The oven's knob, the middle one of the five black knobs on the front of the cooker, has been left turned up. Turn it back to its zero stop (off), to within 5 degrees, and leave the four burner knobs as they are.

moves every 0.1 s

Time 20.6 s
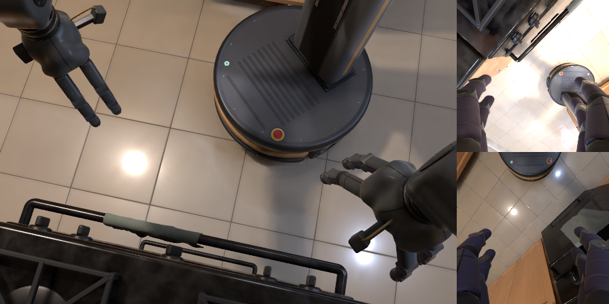C575 R431679335500600500555500416151t522413676i522587676m478587676r478413676e427626440 L556661268500600500445500584151t522588676i522412676m478412676r478588676e645589326

Lt500499500i500501500m500501500r500499500
L497501500499500501500t500491500i500509500m500509500r500491500
L493504501496500501500t500488500i500512500m500512500r500488500
L488508502493499502500t500489500i500511500m500511500r500489500
L482510502491498504500t500493500i500511500m500511500r500489500
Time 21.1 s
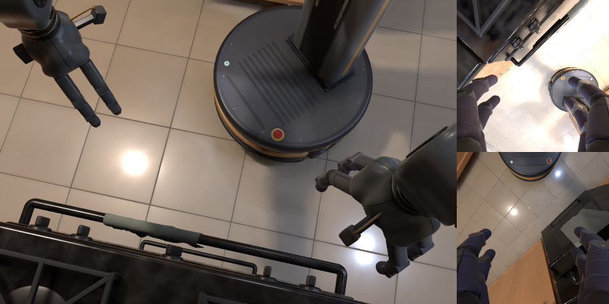C575 R431679335500600500555500416151t522413676i522587676m478587676r478413676e427626440 L552663268497600493444504583130t522574676i522426676m478426676r478574676e645589326

L478513503489498505500t500495500i500511500m500511500r500489500
L474516504487498505500t500495500i500511500m500511500r500489500
L472517505487498505500t500494500i500511500m500511500r500489500
L471518506487499505500t500493500i500511500m500511500r500489500
L470518507486499505500t500492500i500511500m500511500r500489500
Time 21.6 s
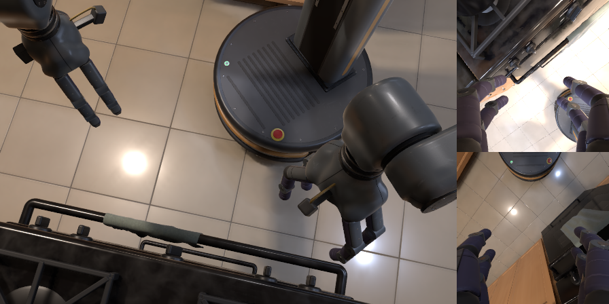C575 R431679335500600500555500416151t522413676i522587676m478587676r478413676e427626440 L537672269490595469440519578102t522565676i522443676m478443676r478557676e643588323

L470519507486498506500t500491500i500512500m500512500r500488500
L470520507486498506500t500491500i500512500m500512500r500488500
L470520507486498505500t500491500i500512500m500512500r500488500
L469520507487498505500t500491500i500512500m500512500r500488500
L469520506487499506500t500491500i500512500m500512500r500488500
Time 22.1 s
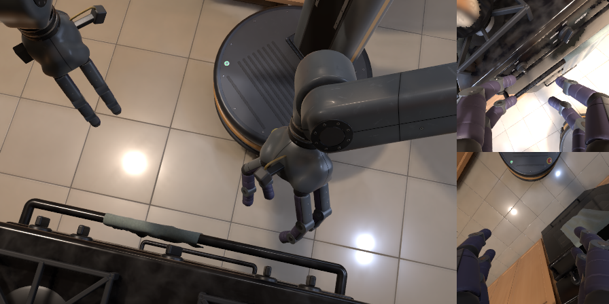C575 R431679335500600500555500416151t522413676i522587676m478587676r478413676e427626440 L520683272483583446435532569070t522550676i522461676m478461676r478539676e631589308

L472518506487499505500t500489500i500512500m500512500r500488500
L476514505489499505500t500488500i500506500m500506500r500494500
L479513504490498504500t500488500i500506500m500506500r500494500
L482512503491498503500t500487500
L484510502492499503500t500496499i500508498m500508498r500492498
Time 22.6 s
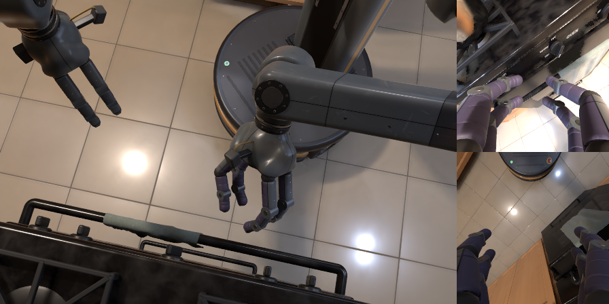C575 R431679335500600500555500416151t522413676i522587676m478587676r478413676e427626440 L508690274479570431431539561040t522531676i522472676m478472676r478528676e620614288

L486509502492499503500t500498500i500501500m500501500r500499500
L488509502492499503500t500495498i500506498m500506498r500494498
L489509502493499503500t500485496i500516495m500516495r500484495e491558501
L489507502494499502500t500498501i500498501m500498501r500502501e489543501
L489506502495499502500t500503502e488532501
